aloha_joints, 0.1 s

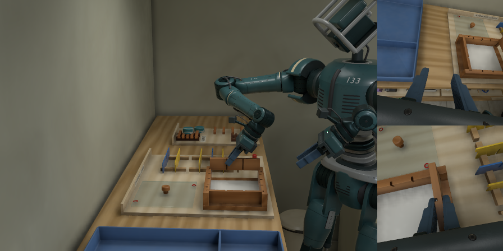R joints 82 46 -101 127 -136 100 121, 427 -225 104, 46 -37 -81, -62 -79 0, 11. L joints 43 58 -30 119 -101 66 -2, 489 185 240, 50 -57 -65, -75 -66 0, 40. Torso joints 489. Base. Camera 1451 1065 702, -53 -80 -27, -83 55 -2
[0.751, 1.014, -0.529, 2.084, -1.758, 1.148, -0.042, 0.37, 1.423, 0.806, -1.755, 2.224, -2.367, 1.742, 2.113, 0.10, 0.489, 0.000, 0.000, 0.000]

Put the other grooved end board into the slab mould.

[0.751, 1.013, -0.529, 2.084, -1.758, 1.149, -0.042, 0.37, 1.406, 0.803, -1.765, 2.215, -2.388, 1.731, 2.118, 0.00, 0.489, 0.000, 0.000, 0.000]
